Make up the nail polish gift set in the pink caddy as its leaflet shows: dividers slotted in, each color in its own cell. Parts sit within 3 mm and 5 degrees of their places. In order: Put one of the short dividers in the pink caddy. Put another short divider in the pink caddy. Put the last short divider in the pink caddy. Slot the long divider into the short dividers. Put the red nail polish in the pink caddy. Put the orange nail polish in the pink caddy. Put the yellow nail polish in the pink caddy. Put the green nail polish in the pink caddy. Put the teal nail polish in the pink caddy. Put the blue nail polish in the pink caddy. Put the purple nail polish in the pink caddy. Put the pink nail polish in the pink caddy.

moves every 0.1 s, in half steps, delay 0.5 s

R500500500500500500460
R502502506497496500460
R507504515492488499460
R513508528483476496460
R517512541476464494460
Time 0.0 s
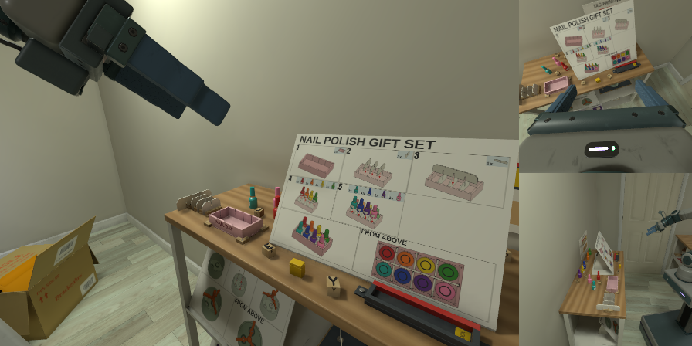C515 R484500314565561545555504416110e362441298

R519516553471456493485
R521520558467452492500
R519522565467450489500
R516524568470448489500
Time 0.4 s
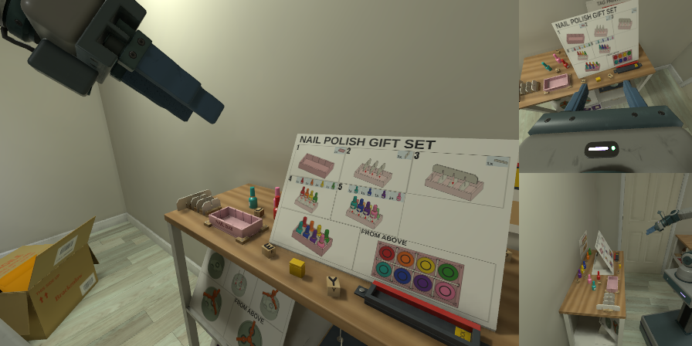C515 R485501316562563547560500420050e364440298

R514526569471448488500
R514528572470448486500
R511528575471448485500
R505530577473446484500
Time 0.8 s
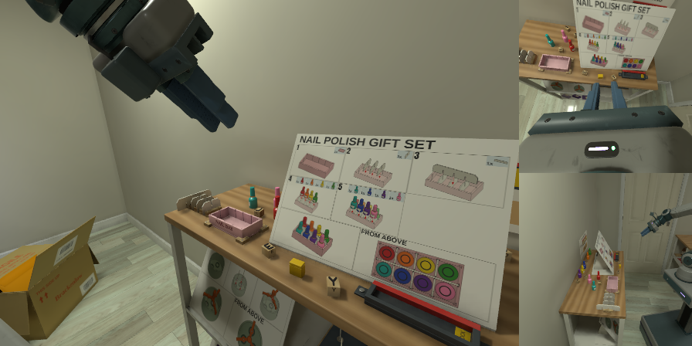C515 R489505328550571550582481446020e375437295

R502532580473446484500
R501534581473446484500
R496534582476446484500
R492536583477448483500
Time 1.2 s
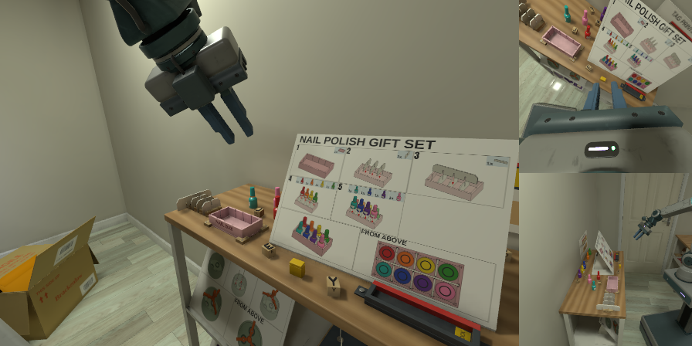C515 R492510343537579550593465488020e389434294

R488536584476448481500
R485538587476446481500
R480540588479446481500
R476542586479446481500
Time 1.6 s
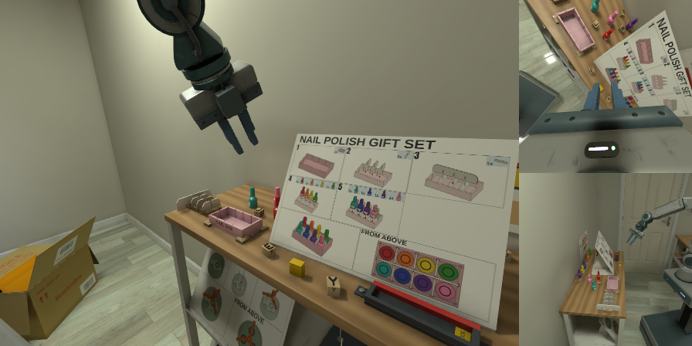C515 R493518360526585546584456533020e403434296

R469544587480444480500
R465546588480444480500
R462546588480446480500e543526553
R456548587482446479500
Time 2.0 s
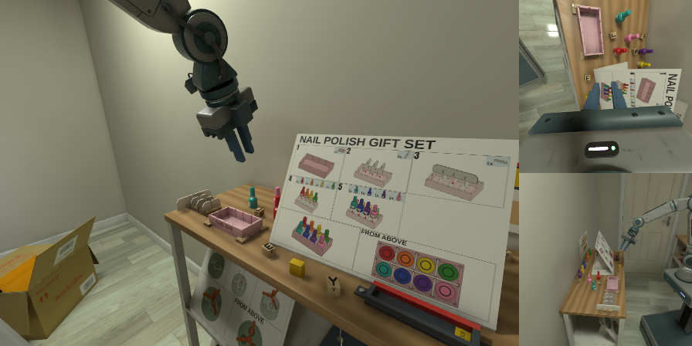C515 R491526378521589540557456570020e416436302

R452550586483446480500
R445552586483444480500
R441554585483444477500
R437556580483446477500
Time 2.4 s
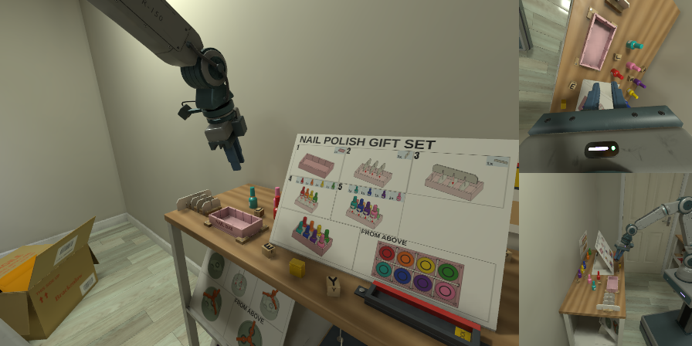C515 R484536397518592533516464592020e427441312

R436558573485450479500
R438558566487454482500
R447552555491460484500
R459546541492470488500
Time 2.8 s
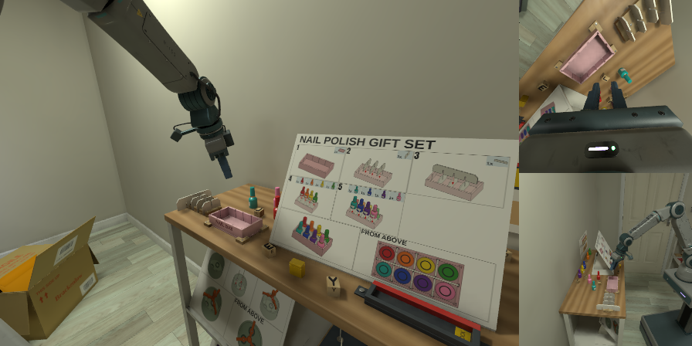C515 R473547416519594529473477593020e433448326

R470538526495480491500
R482530516498488494500
R491518508500494497500e505510509
R497506503500498500500e508506501
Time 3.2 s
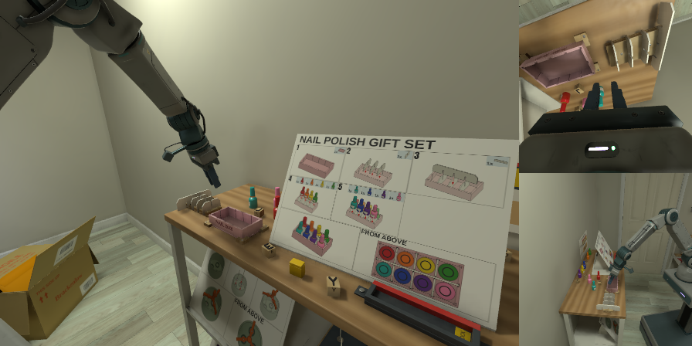C515 R460559432523594526438494578020e433456342

hold
R500498500
hold
R502508499
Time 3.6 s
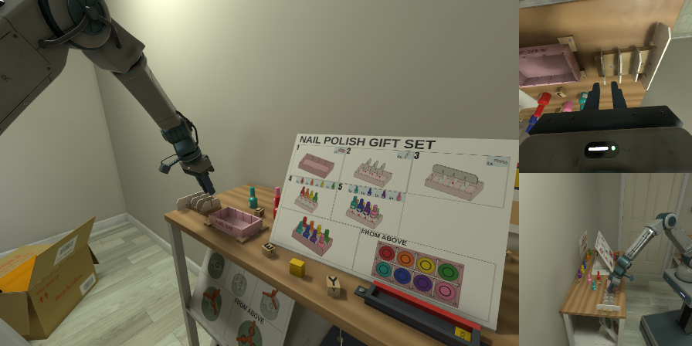C515 R455567437525593526428500569020e430461350

R506520498
R506530498
R504538499
R502536499
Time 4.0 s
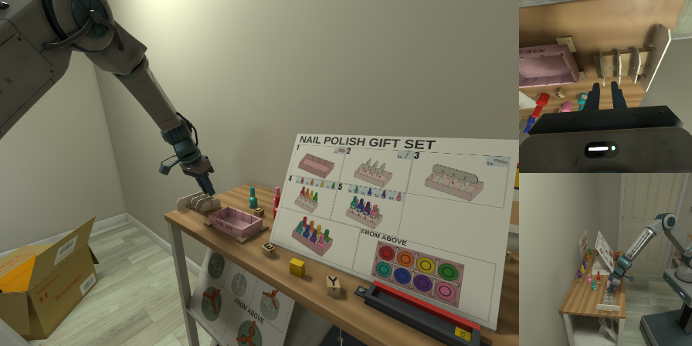C515 R454567437525593526427500569020e431462350

R502528499
R500516500
R500510500
R500504500
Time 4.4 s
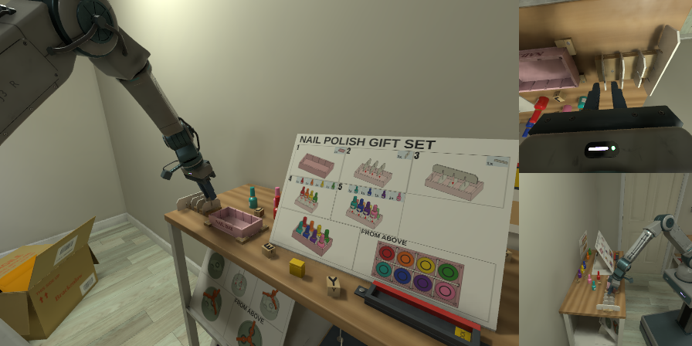C515 R455572437525593526428500569020e432463351

hold
R500498500500498500479
hold
R500500500
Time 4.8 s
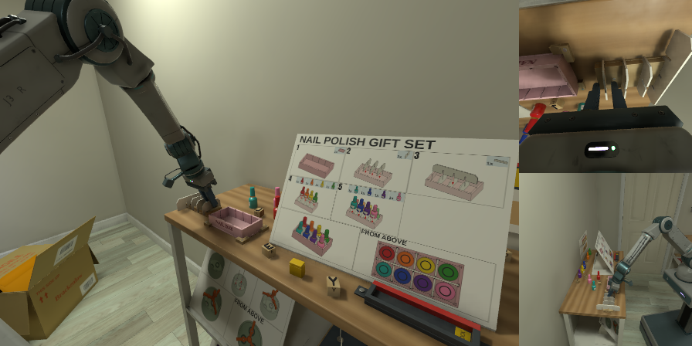C515 R456577437525593526428500569020e432466354

hold
hold
hold
R500484500
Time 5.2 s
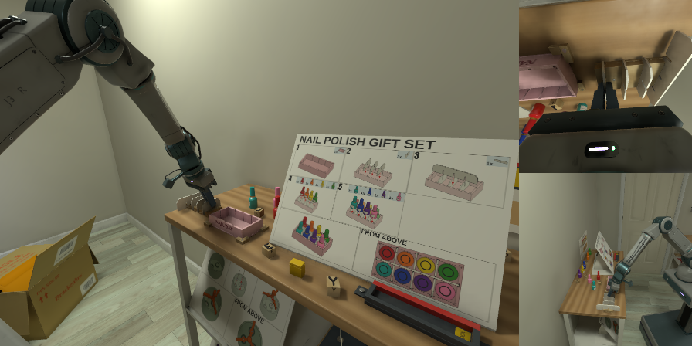C515 R456577437525593526427500568002e432466354

R503466497
R512452487
R523452472
R542460454
R557470438
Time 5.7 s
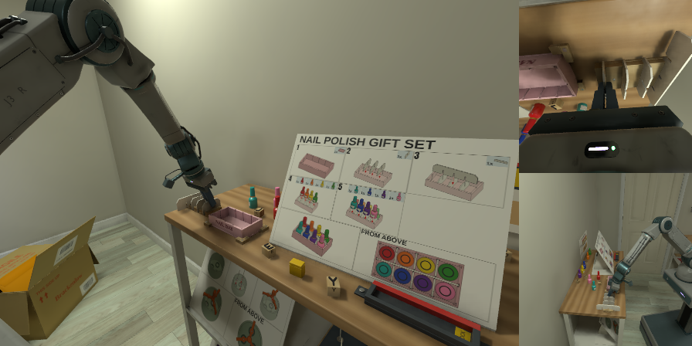C515 R456577437525593526427500568002e432466354

R567482427499502498500
R567490427
R564496427e532484449
R564500430e534490450
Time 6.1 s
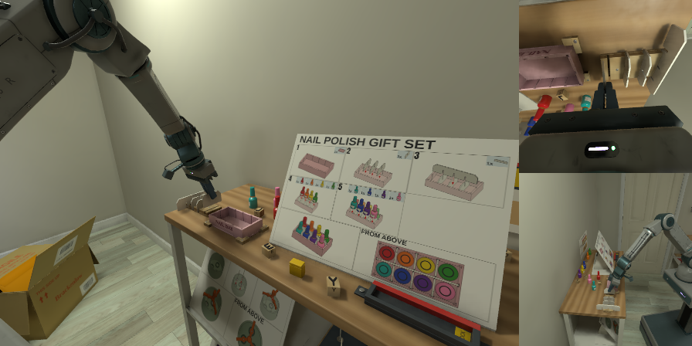C515 R458569434525593526427500568002e433461349

R557504438498500501500e526494459
R543508452
R526514469
R514516485
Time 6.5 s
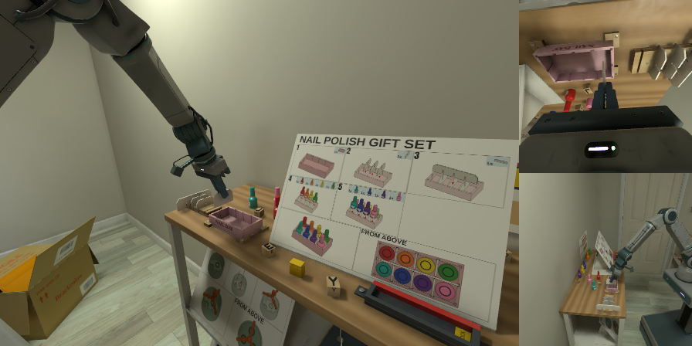C515 R471564419526593526428501569002e437455337

R505512496
hold
hold
hold
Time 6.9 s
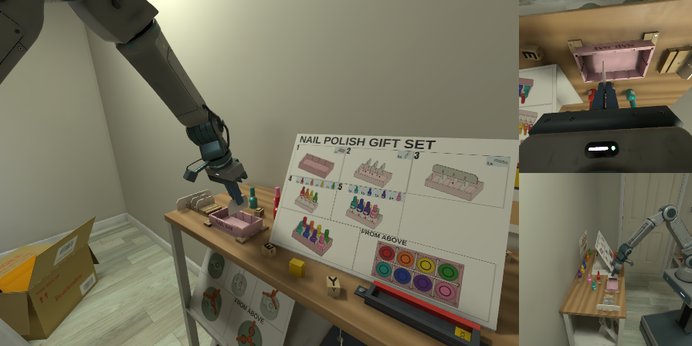C515 R483565405525593525427501569002e443454328

hold
R500504500
R500510500
R500514500
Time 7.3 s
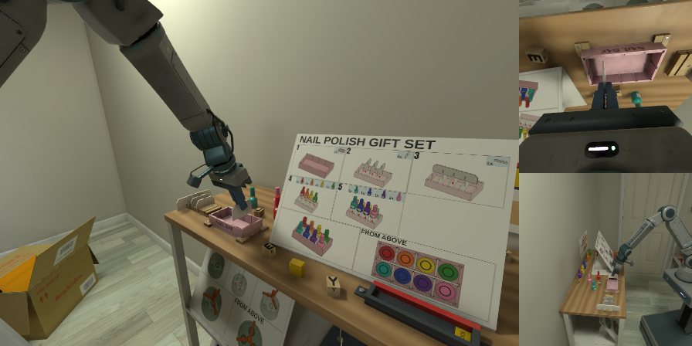C515 R484567404525593525427501569002e443454328

R500514500
R500514500
R500516500
R500520500
R500524500
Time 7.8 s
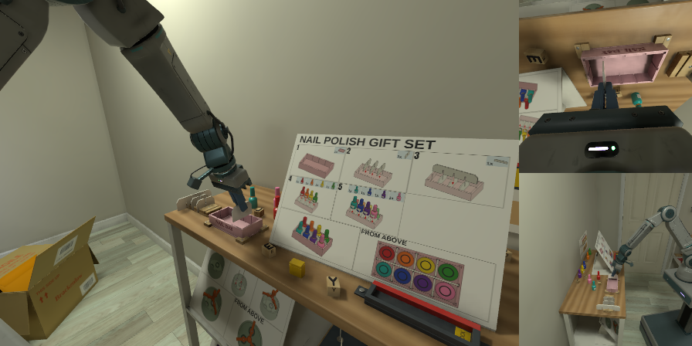C515 R484569404525593525427501569002e444455329

R500524500
R500522500
R500516500
R500510500
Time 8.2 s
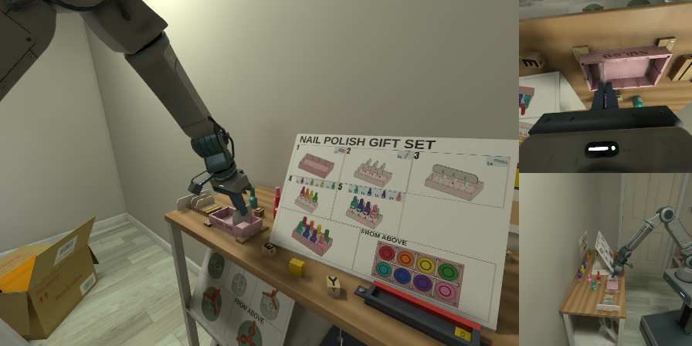C515 R484572404525593525427501569002e444456331

hold
hold
R500500500500500500519
hold
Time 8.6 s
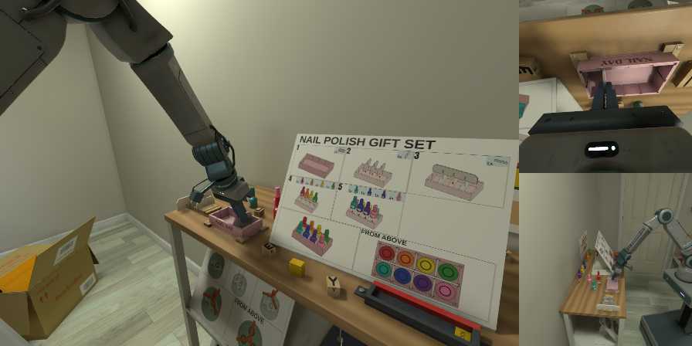C515 R484577404525593525427501569002e445458334

hold
hold
hold
hold
R500480500
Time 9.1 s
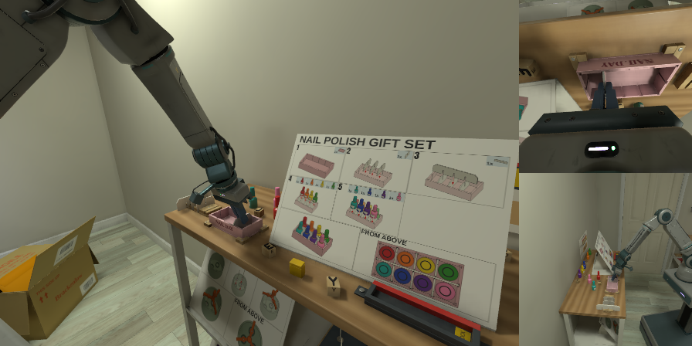C515 R484578404525593525427501569013e445458335

R498462501
R492452506
R482454518
R463462540
R444472558
R436484570e475506535
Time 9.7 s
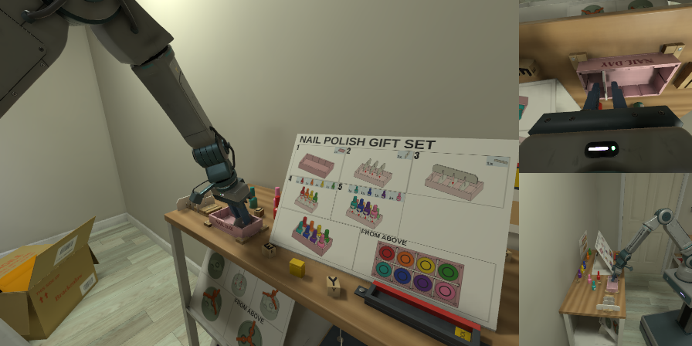C515 R484576404525594525427501569021e445458334

R433492573e477512541
R432496571e475514545
R430498573503500500500e474516546
R432502571
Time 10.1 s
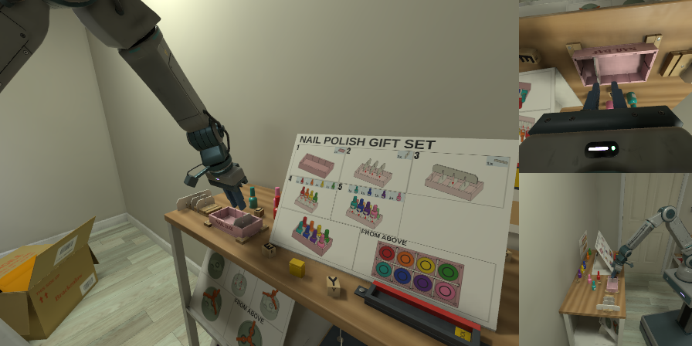C515 R479566410525593525427501569021e439454333

R438504569
R444504561
R455508546
R474514528
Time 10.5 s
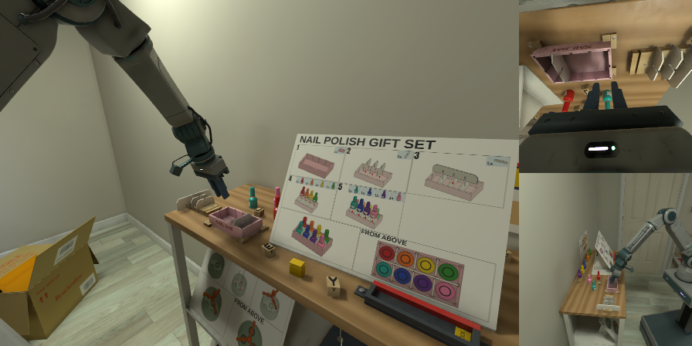C515 R466564424525593525427501569021e436457340

R489516515
R495512504500498500500
R498502501
hold
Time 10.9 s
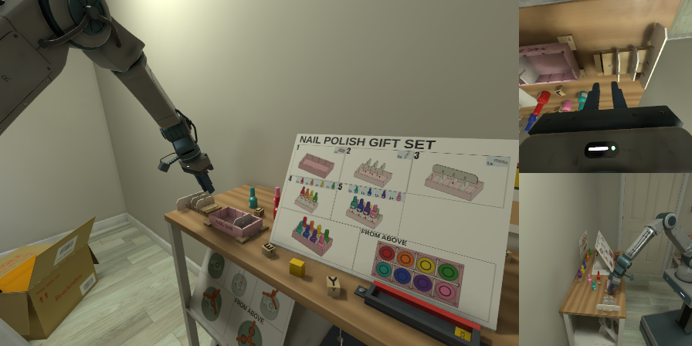C515 R453565439525593526428500569021e430461350

hold
R502512499502500499500
R503524500
R501532502
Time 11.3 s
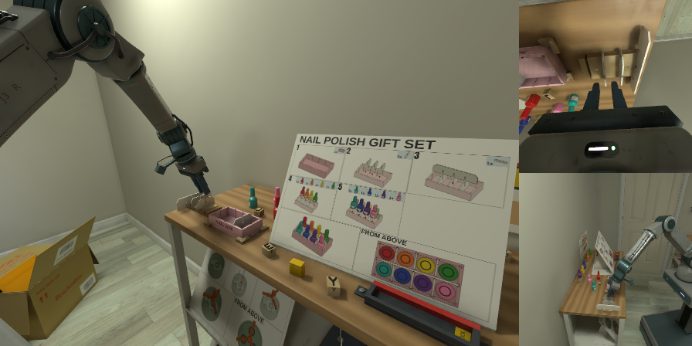C515 R449568443525593526427500569021e428464354

R501534502
R499530498
R499522498
R502514499
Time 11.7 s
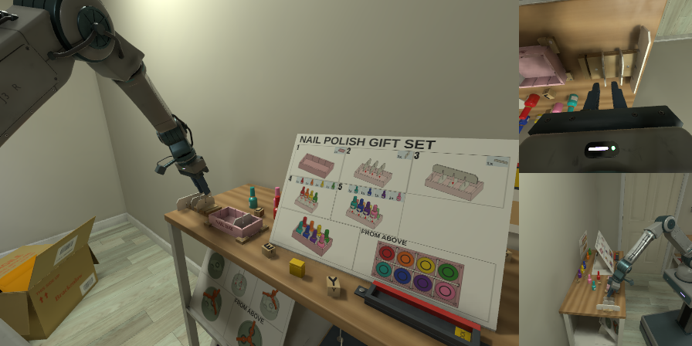C515 R449569443525593527427500568021e428464355

hold
R500502500
R500500500500500500479
R500500500
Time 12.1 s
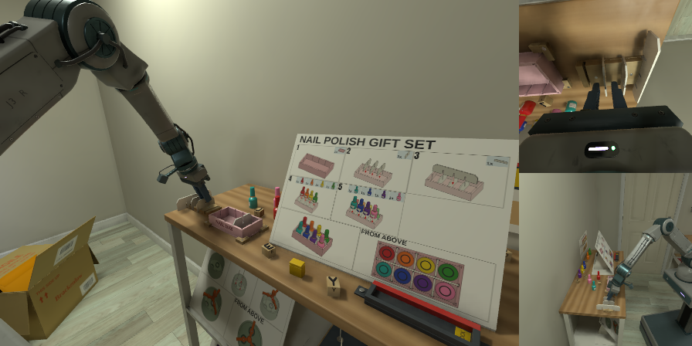C515 R449575443525593527427500568021e428467358

hold
hold
hold
hold
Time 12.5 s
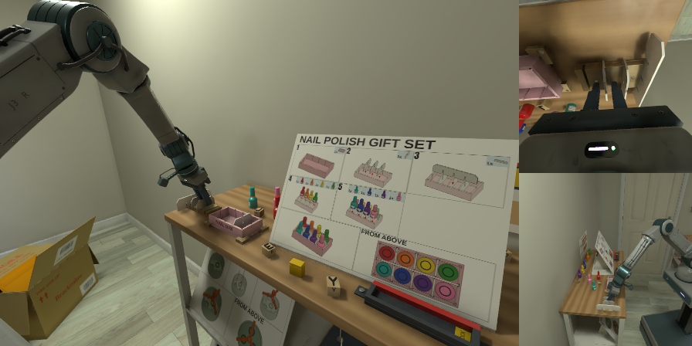C515 R449577443526593527427500568021e428468358

R500482500
R500464497
R511454485
R526456472e517472462
R542462454e523468454
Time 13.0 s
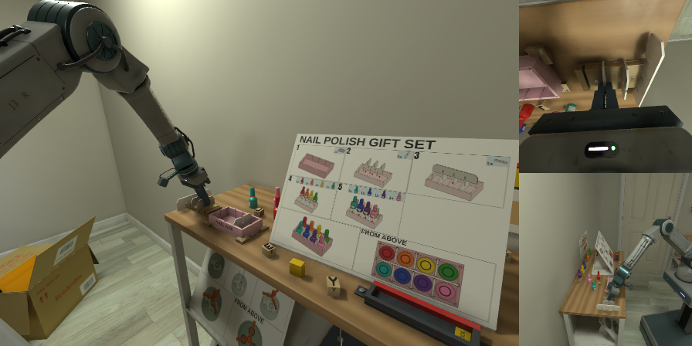C515 R449577443526593527427500568002e428468359

R557472438e524466445
R564482430e524470445
R567492427e525476447
R565496426e525480452
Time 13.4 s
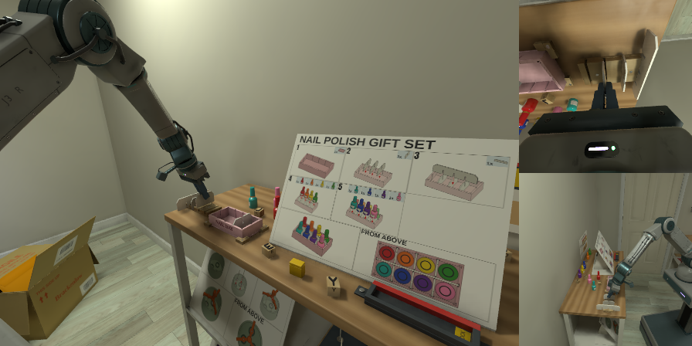C515 R450571442526593527427500568002e428465355

R561500430499502498500e525484455
R554504440e521490463
R543508452e518496474
R528512471e512500487
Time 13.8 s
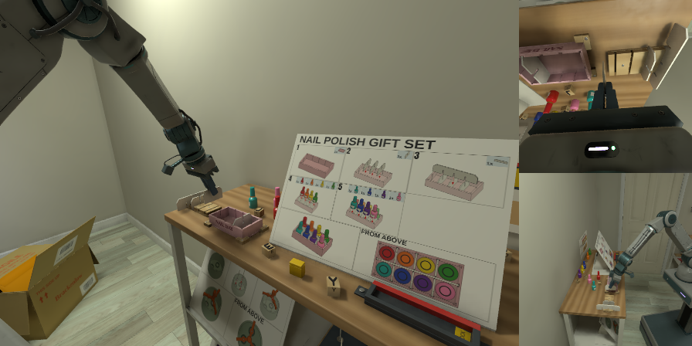C515 R463565427525593527427500568002e435457341

R513516484e507504499
R503512495e504504505
R502506499e501502504
Re500500503
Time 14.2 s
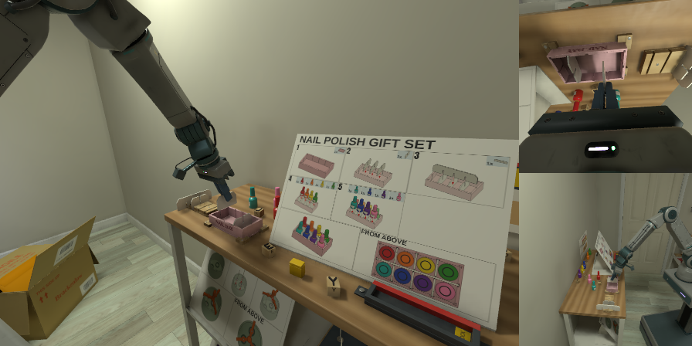C515 R474565415526593527427501569002e438454334

R500500500
hold
hold
R500504500
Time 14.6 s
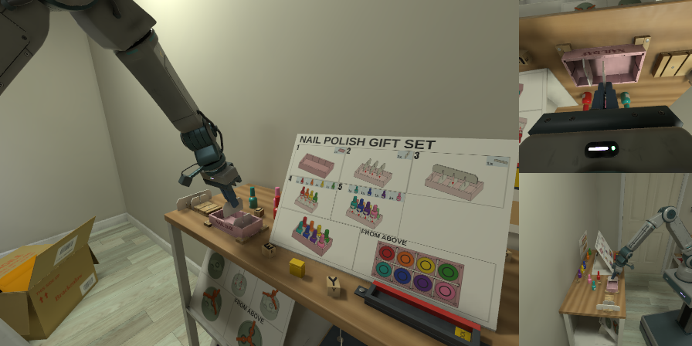C515 R478568410526593526428501569002e440455333

R501510502
R501512502
R500512500
R500514500
R500516500
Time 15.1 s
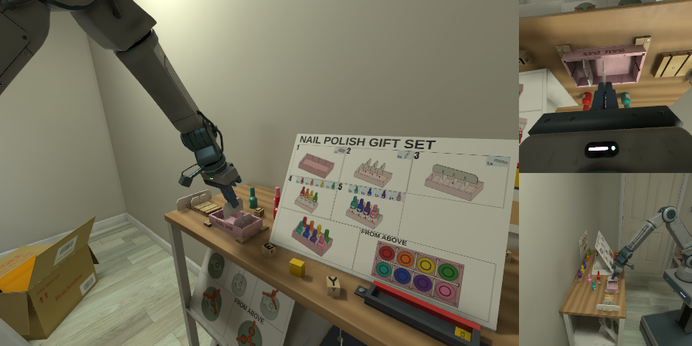C515 R478568410526593526428501569002e440454333

R500520500
R499522498
R500524500
R500520500
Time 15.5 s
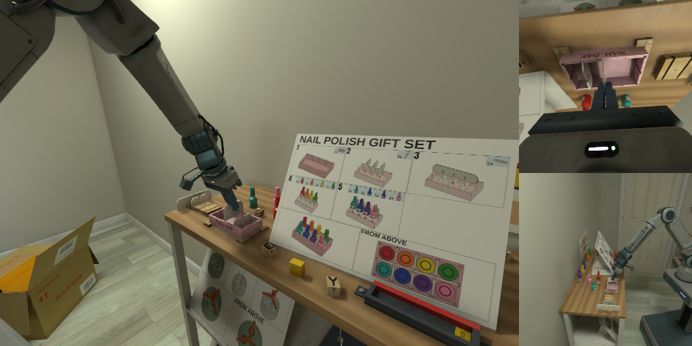C515 R478570410526593526428501569002e440455335

R498514501
R500510500
hold
hold
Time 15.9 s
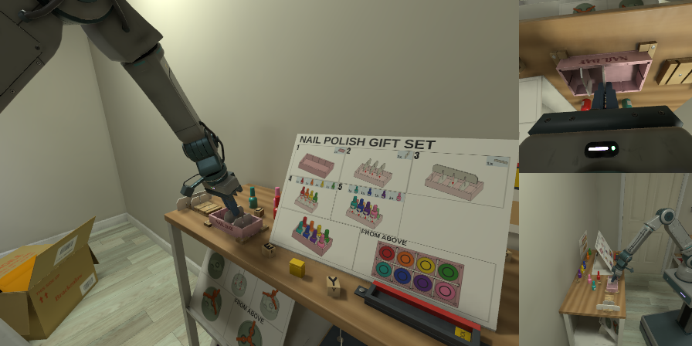C515 R478575410526593526428501569002e441457337

hold
R500500500498500501519
hold
hold
